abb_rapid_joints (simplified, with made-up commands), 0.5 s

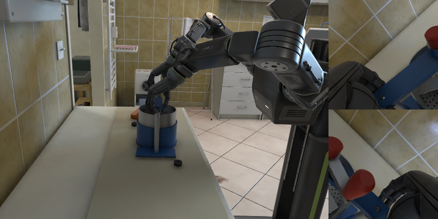R joints 128 25 -120 107 81 -64 82, 536 -64 997, 0 -5 -100, 100 1 0, 26, tips 13 21 104, 18 59 105, 3 60 105, -11 55 102, -23 57 92. L joints 129 42 -123 114 77 -59 78, 534 143 986, 0 -5 -100, -100 -2 0, 18, tips 13 -24 105, 18 -55 105, 4 -54 105, -11 -48 102, -23 -50 92. Torso joints 625. Base. Camera 538 997 1275, -3 -95 -32, -100 1 4
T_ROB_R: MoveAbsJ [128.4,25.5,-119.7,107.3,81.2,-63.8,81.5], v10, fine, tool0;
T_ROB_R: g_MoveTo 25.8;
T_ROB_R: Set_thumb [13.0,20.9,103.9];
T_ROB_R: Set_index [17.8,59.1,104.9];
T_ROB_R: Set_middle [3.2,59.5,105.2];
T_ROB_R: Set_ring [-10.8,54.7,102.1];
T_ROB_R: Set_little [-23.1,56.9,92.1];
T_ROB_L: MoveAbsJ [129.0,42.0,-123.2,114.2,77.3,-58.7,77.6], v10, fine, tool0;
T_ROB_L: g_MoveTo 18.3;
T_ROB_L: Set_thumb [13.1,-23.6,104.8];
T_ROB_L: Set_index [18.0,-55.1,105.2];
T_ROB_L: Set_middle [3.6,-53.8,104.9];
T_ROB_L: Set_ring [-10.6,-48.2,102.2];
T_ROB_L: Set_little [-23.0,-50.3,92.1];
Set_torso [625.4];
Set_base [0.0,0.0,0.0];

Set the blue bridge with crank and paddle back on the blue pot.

T_ROB_R: MoveAbsJ [127.1,25.3,-120.4,108.1,79.2,-63.2,83.3], v30, fine, tool0;
T_ROB_R: g_MoveTo 10.7;
T_ROB_R: Set_thumb [13.9,35.8,99.7];
T_ROB_R: Set_index [17.3,50.6,102.9];
T_ROB_R: Set_middle [3.3,54.4,103.8];
T_ROB_R: Set_little [-23.0,57.5,92.1];
T_ROB_L: MoveAbsJ [127.6,42.1,-123.7,114.8,75.2,-58.0,79.0], v30, fine, tool0;
T_ROB_L: g_MoveTo 25.7;
T_ROB_L: Set_thumb [13.0,-20.3,105.0];
T_ROB_L: Set_index [18.1,-58.5,105.5];
T_ROB_L: Set_middle [3.6,-57.4,105.0];
T_ROB_L: Set_ring [-10.6,-51.7,102.2];
T_ROB_L: Set_little [-23.0,-53.8,92.1];
Set_base [-0.1,0.0,0.0];
